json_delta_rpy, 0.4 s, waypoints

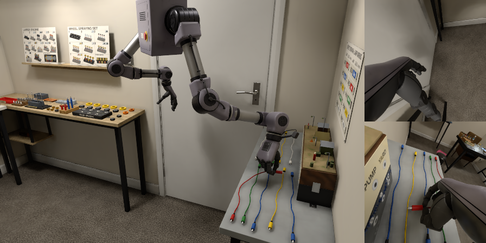R 305 -541 43, 25 -7 -97, -93 -31 -21, 0, tips 15 38 108, 21 51 109, 5 45 64, -12 43 56, -28 40 52. L 90 281 137, -49 3 -87, -87 2 49, 96, tips 15 12 123, 26 -105 124, 5 -106 125, -16 -106 122, -40 -102 103. Base. Camera -380 -1298 646, 32 88 -35, 93 -35 -3

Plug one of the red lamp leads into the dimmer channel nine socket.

{"right": {"position": {"x": 5.3, "y": -18.9, "z": -6.1}, "rotation": {"roll": -0.5, "pitch": 2.0, "yaw": -6.0}, "thumb": {"thumb_x": 1.5, "thumb_y": 3.7, "thumb_z": -1.6}, "index": {"index_x": 0.0, "index_y": -4.2, "index_z": -2.4}, "middle": {"middle_x": 0.0, "middle_y": 0.0, "middle_z": 0.3}, "ring": {"ring_x": 0.1, "ring_y": -0.4, "ring_z": -0.6}, "little": {"little_x": 0.3, "little_y": -0.2, "little_z": -0.3}}, "left": {"position": {"x": 0.3, "y": -0.2, "z": 0.0}, "thumb": {"thumb_x": 0.0, "thumb_y": -0.1, "thumb_z": 0.0}}, "base": {"forward": -0.1, "left": -0.3, "turn_left": 0.0}}
